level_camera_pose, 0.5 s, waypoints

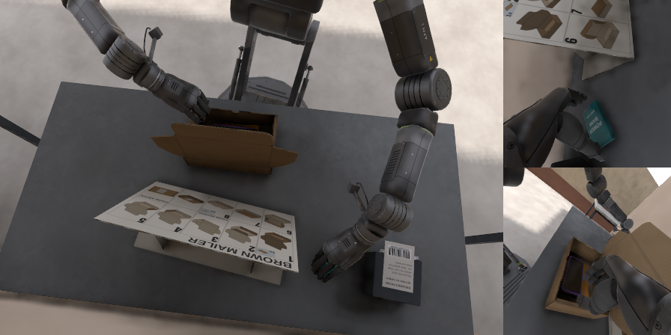R -146 742 403, 13 99 -5, 94 -14 -32, 30, tips 15 25 124, 21 69 126, 4 70 126, -13 70 122, -28 72 109. L 232 838 10, 13 93 -33, 92 1 40, 96, tips 15 12 123, 21 -106 124, 4 -106 126, -13 -107 122, -28 -105 102. Base. Camera 1655, 1 95 30, 100 -1 0
R464686351513599495594486468030t500500500i500500500m500500500r500500500l500500500 L558710253513593467592501540096t500500500i500500500m500500500r500500500l500500500 B500500500

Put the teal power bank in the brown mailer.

Rt500499500i500499500 L558715253513593467592501540096i500500501
